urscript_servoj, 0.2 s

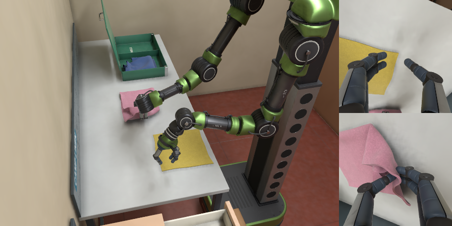R joints -15 27 53 -57 -100 -73, 591 -227 842, -2 -35 -94, 4 94 -35, 0, tips 0 -5 141, 12 9 144, -12 9 144. L joints -10 2 101 -15 -63 -158, 552 164 888, 5 1 -100, 98 17 5, 37, tips 0 28 146, 12 -27 147, -12 -27 147. Torso joints 698. Base. Camera 769 1068 1953, -19 -74 -65, -97 24 1
servoj([-0.2603, 0.4714, 0.9316, -0.9982, -1.7513, -1.2704]) # right
rq_move(255) # right
set_thumb([0.000, -0.005, 0.141]) # right
set_index([0.012, 0.009, 0.144]) # right
set_middle([-0.012, 0.009, 0.144]) # right
servoj([-0.1804, 0.0404, 1.7619, -0.2638, -1.0957, -2.7583]) # left
rq_move(179) # left
set_thumb([0.000, 0.028, 0.146]) # left
set_index([0.012, -0.027, 0.147]) # left
set_middle([-0.012, -0.027, 0.147]) # left
set_torso([0.698])
set_base([0.000, 0.000, 0.0000])

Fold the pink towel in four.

servoj([-0.2891, 0.5031, 0.8396, -0.9945, -1.7426, -1.2035]) # right
set_thumb([0.000, 0.015, 0.128]) # right
set_index([0.012, -0.010, 0.134]) # right
set_middle([-0.012, -0.010, 0.135]) # right
rq_move(180) # left
set_middle([-0.012, -0.026, 0.147]) # left
